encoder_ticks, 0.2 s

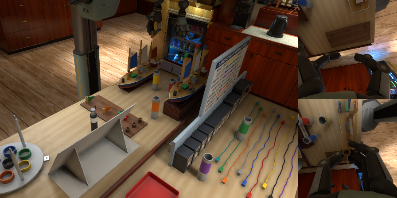R joints 120 -4 -112 88 -69 33 9, 482 69 1196, -5 -3 -100, -99 15 5, 0, tips 0 -11 144, 23 11 146, 0 6 147, -23 7 145. L joints 118 38 -129 91 -68 21 115, 581 293 1141, 0 0 -100, -91 43 0, 32, tips 0 26 129, 23 -103 129, 0 -24 131, -23 -103 129. Torso joints 901. Base. Camera 1226 -1319 1726, -38 72 -57, 86 51 7
3410,2007,773,3049,1263,2427,2153,0,0,-11,144,23,11,146,0,6,147,-23,7,145,3390,2480,576,3084,1274,2291,3352,32,0,26,129,23,-103,129,0,-24,131,-23,-103,129,901,0,0,2048

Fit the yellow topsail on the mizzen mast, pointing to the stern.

3402,1940,791,3000,1259,2437,2179,0,0,-3,141,23,7,145,0,-1,144,-23,5,145,3390,2478,577,3083,1274,2291,3351,32,0,26,129,23,-103,129,0,-24,131,-23,-103,129,901,0,0,2048
